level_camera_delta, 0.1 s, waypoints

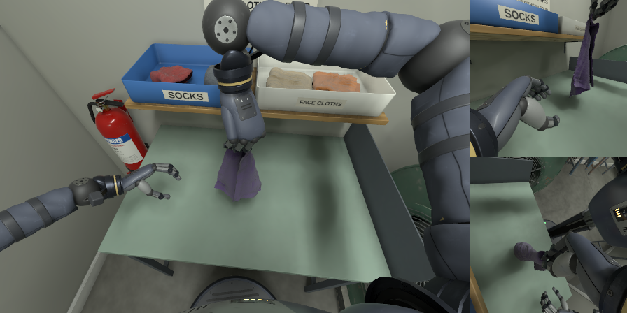R 15 320 306, -18 93 33, 46 38 -81, 0, tips 16 40 124, 21 52 126, 5 48 125, -13 47 122, -27 48 109. L -203 537 304, 72 69 -7, -44 39 -81, 50, tips 15 -14 125, 21 -80 125, 4 -80 125, -12 -80 122, -27 -82 109. Base. Head -6 52. Camera 1489, 0 78 62, 100 0 0

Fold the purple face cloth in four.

R501505500500500500501t505537479i497477489m500489494r500500500l500500500 L532497507475495480501t500500500i500500500m500500500r500500500l500500500 B500500500 E499500
